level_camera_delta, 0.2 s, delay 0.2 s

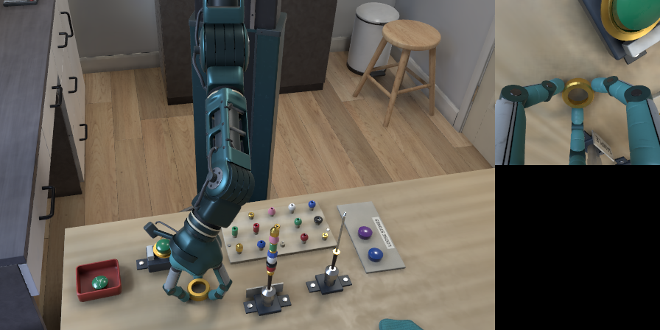R -66 820 581, 0 100 0, 81 0 59, 43, tips 0 -29 152, 26 15 152, -26 15 152. Base. Camera 835, 2 66 75, 100 -3 0

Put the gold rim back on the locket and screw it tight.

R500500500500500500480t500513495i482490492m518489491 B500500500
